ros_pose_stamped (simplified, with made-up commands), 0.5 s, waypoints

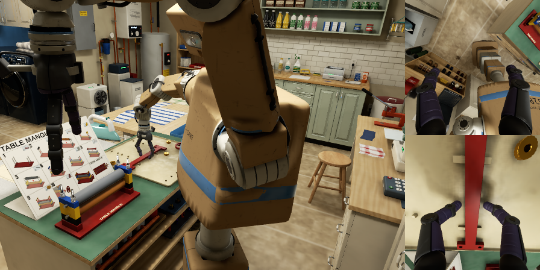R 207 -724 25, 0 0 -100, -76 64 0, 42, tips 0 -30 146, 0 29 147. L 340 230 521, 0 0 -100, 0 -100 0, 126, tips 0 75 146, 0 -74 147. Base. Camera 219 705 725, -20 -90 -38, -98 20 4
right_pose: {position: {x: 0.2067, y: -0.7235, z: 0.0246}, orientation: {x: 0.422, y: -0.907, z: -0.001, w: 0.000}}
right_gripper: {position: 0.0420}
right_thumb: {thumb_x: 0.0000, thumb_y: -0.0296, thumb_z: 0.1461}
right_index: {index_x: 0.0000, index_y: 0.0289, index_z: 0.1471}
left_pose: {position: {x: 0.3400, y: 0.2299, z: 0.5206}, orientation: {x: 1.000, y: 0.000, z: -0.001, w: 0.000}}
left_gripper: {position: 0.1261}
left_thumb: {thumb_x: 0.0000, thumb_y: 0.0746, thumb_z: 0.1460}
left_index: {index_x: 0.0000, index_y: -0.0740, index_z: 0.1466}
base: {forward: 0.0000, left: 0.0000, turn_left: 0.000}

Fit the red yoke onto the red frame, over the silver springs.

right_pose: {position: {x: 0.2080, y: -0.7251, z: 0.0253}, orientation: {x: 0.418, y: -0.909, z: 0.003, w: 0.001}}
right_gripper: {position: 0.0092}
right_thumb: {thumb_x: 0.0000, thumb_y: -0.0149, thumb_z: 0.1462}
right_index: {index_x: 0.0000, index_y: 0.0148, index_z: 0.1471}
left_pose: {position: {x: 0.3399, y: 0.2300, z: 0.5206}, orientation: {x: 1.000, y: 0.000, z: -0.001, w: 0.001}}
base: {forward: 0.0001, left: 0.0001, turn_left: 0.000}
